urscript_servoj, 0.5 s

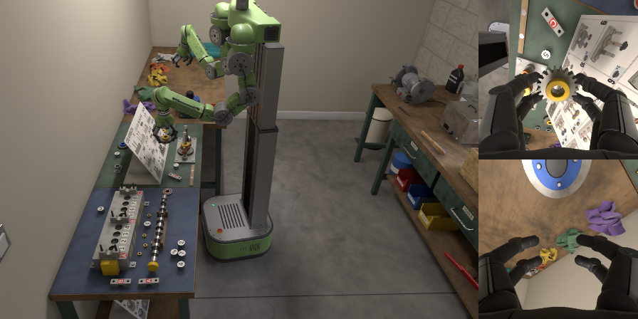R joints 61 -32 81 78 130 133 41, 282 -569 1127, 17 -33 -93, 88 47 -1, 52, tips 19 -34 134, 18 34 133, -18 34 134, -18 -34 134. L joints -10 -19 54 80 122 150 -44, 441 116 999, 0 -7 -100, 99 11 0, 53, tips 18 34 146, 18 -36 146, -18 -32 146, -18 32 146. Torso joints 846. Base. Camera 482 1741 2023, -22 -78 -58, -97 23 5
servoj([1.0718, -0.5511, 1.4081, 1.3603, 2.2775, 2.3222, 0.7227]) # right
rq_move(150) # right
set_thumb([0.019, -0.034, 0.134]) # right
set_index([0.018, 0.034, 0.133]) # right
set_middle([-0.018, 0.034, 0.134]) # right
set_ring([-0.018, -0.034, 0.134]) # right
servoj([-0.1774, -0.3273, 0.9344, 1.3950, 2.1295, 2.6238, -0.7644]) # left
rq_move(147) # left
set_thumb([0.018, 0.034, 0.146]) # left
set_index([0.018, -0.036, 0.146]) # left
set_middle([-0.018, -0.032, 0.146]) # left
set_ring([-0.018, 0.032, 0.146]) # left
set_torso([0.846])
set_base([0.000, 0.000, 0.0000])

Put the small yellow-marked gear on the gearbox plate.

servoj([1.0725, -0.5511, 1.4076, 1.3605, 2.2788, 2.3221, 0.7225]) # right
rq_move(149) # right
set_thumb([0.019, -0.034, 0.133]) # right
set_middle([-0.018, 0.034, 0.133]) # right
set_ring([-0.018, -0.033, 0.133]) # right
servoj([-0.5554, -0.3876, 0.9962, 1.4340, 2.0023, 2.7270, -0.5957]) # left
rq_move(177) # left
set_thumb([0.018, 0.007, 0.138]) # left
set_index([0.018, 0.003, 0.133]) # left
set_middle([-0.018, 0.003, 0.133]) # left
set_ring([-0.018, -0.002, 0.133]) # left
set_base([0.000, 0.000, -0.0002])
